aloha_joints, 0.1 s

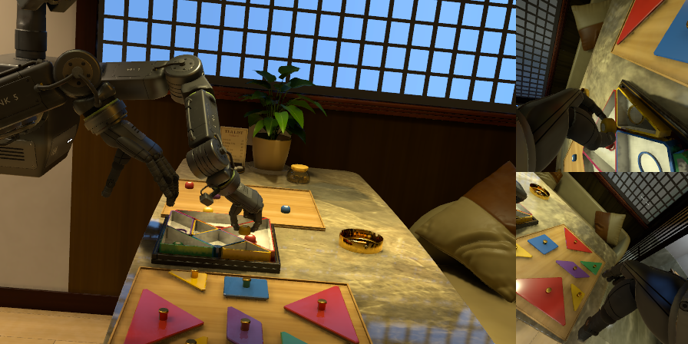R joints -66 72 93 125 88 -80 18, 365 -442 262, 0 0 -100, 100 0 0, 81, tips 13 -10 103, 18 89 104, 3 90 105, -11 90 102, -24 88 86. L joints 102 -4 -122 83 66 -79 85, 548 -20 82, 1 43 -90, -100 1 0, 14, tips 13 -19 105, 13 -55 106, 5 -37 53, -8 -36 47, -18 -35 43. Torso joints 627. Base. Camera 504 -1380 539, 4 97 -23, 99 -2 10
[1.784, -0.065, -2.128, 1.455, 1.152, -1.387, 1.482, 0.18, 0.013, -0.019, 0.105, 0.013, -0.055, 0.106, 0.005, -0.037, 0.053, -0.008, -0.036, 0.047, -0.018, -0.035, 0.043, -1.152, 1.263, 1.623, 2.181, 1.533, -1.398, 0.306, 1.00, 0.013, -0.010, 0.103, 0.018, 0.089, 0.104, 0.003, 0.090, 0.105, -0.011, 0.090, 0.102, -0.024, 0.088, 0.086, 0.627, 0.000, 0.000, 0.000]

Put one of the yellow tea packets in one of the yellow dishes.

[1.690, -0.132, -2.105, 1.324, 1.112, -1.396, 1.453, 0.00, 0.014, -0.029, 0.103, 0.014, -0.044, 0.103, 0.005, -0.037, 0.053, -0.008, -0.036, 0.047, -0.018, -0.035, 0.043, -1.151, 1.263, 1.624, 2.182, 1.534, -1.398, 0.308, 1.00, 0.013, -0.010, 0.103, 0.018, 0.089, 0.104, 0.003, 0.090, 0.105, -0.011, 0.090, 0.102, -0.024, 0.088, 0.086, 0.627, 0.000, 0.000, 0.000]
